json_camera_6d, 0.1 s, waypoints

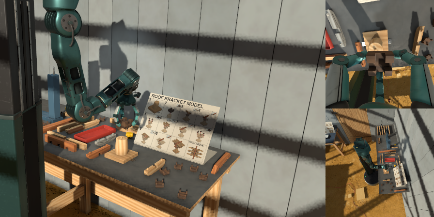R -183 65 1503, -6 96 29, 38 29 -88, 62, tips 0 -39 153, 36 21 152, -32 19 152. Base. Camera 696, 7 -96 -29
{"arm": {"position": [-0.183, 0.065, 1.503], "rotation": [0.923, -0.058, 0.380, 0.380, 0.289, -0.879], "gripper": 0.062, "thumb": [0.000, -0.039, 0.153], "index": [0.036, 0.021, 0.152], "middle": [-0.032, 0.019, 0.152]}, "base": [0.000, 0.000, 0.000]}

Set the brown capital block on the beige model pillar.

{"arm": {"position": [-0.194, 0.083, 1.517], "rotation": [0.891, -0.079, 0.446, 0.449, 0.293, -0.844], "gripper": 0.048, "thumb": [0.000, -0.031, 0.151], "index": [0.028, 0.013, 0.150], "middle": [-0.028, 0.017, 0.151]}, "base": [0.000, 0.000, 0.001]}
